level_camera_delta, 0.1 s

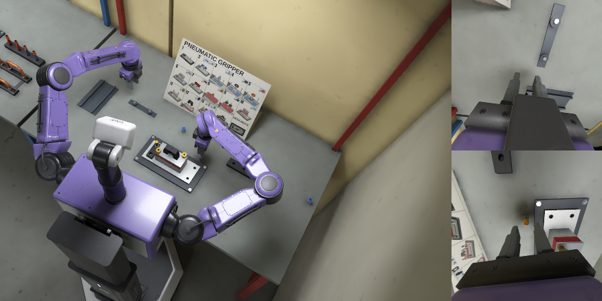R 100 1452 750, 0 100 0, -36 0 -93, 31. L -214 1461 1051, 0 100 0, -49 0 -87, 29. Base. Camera 1547, 12 88 45, 99 -13 0

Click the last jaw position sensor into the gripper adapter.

R501524500 L500500500500500500500 B500500500
